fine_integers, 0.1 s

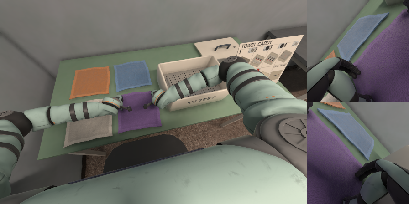R 420 -104 796, 0 0 -100, 100 -5 0, 50, tips 13 8 105, 18 71 105, 3 71 105. L 430 100 797, 0 0 -100, -100 5 0, 50, tips 13 -8 104, 18 -70 105, 3 -71 105. Base. Camera 98 -15 1403, 45 -12 -88, -22 -97 2
42034,-10393,79567,-22720,-21668,11,5025,1300,784,10479,1783,7051,10518,322,7086,10548,42999,10038,79715,-21684,22725,41,5016,1278,-781,10410,1793,-7022,10510,322,-7092,10539,0,0,0

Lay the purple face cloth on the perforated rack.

42021,-10349,79337,-22721,-21660,20,5014,1297,774,10478,1779,7056,10515,321,7093,10550,42959,9968,79572,-21688,22723,48,5016,1283,-775,10410,1790,-7040,10511,324,-7103,10538,-2,13,1
